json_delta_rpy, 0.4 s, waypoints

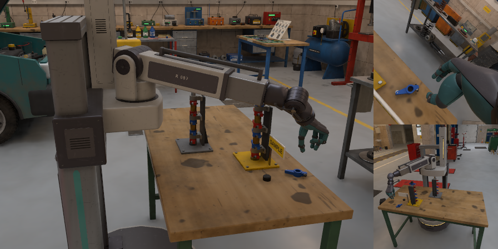R 637 -260 134, -1 7 -100, 97 22 1, 38, tips 15 21 122, 24 74 123, 7 74 123, -8 32 78, -18 32 70. Base. Camera -44 -1276 637, 21 92 -34, 98 -22 0

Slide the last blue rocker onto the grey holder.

{"arm": {"position": {"x": 20.9, "y": 11.8, "z": -42.1}, "rotation": {"roll": 0.8, "pitch": 0.2, "yaw": 34.5}, "grip": 0.41, "thumb": {"thumb_x": -0.1, "thumb_y": 0.1, "thumb_z": 0.0}, "index": {"index_x": 0.0, "index_y": -0.8, "index_z": 0.0}, "ring": {"ring_x": 0.0, "ring_y": -0.2, "ring_z": -0.5}, "little": {"little_x": 0.5, "little_y": -0.4, "little_z": 0.2}}, "base": {"forward": 0.1, "left": -0.1, "turn_left": 0.0}}
